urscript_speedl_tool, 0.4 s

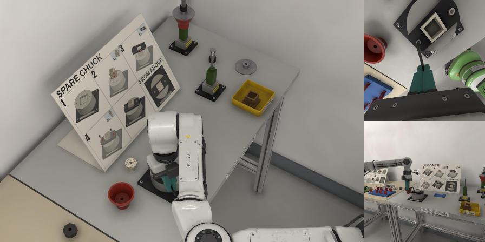R -29 1221 782, 7 99 -12, 90 -1 44, 4. Base. Camera 1320, 0 77 64, 100 0 0

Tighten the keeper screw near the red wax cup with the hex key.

speedl(in_tool([0.000, -0.007, 0.000, 0.01, 0.00, 0.10]), a=5)
rq_move(255)
set_base([0.000, 0.000, 0.000])
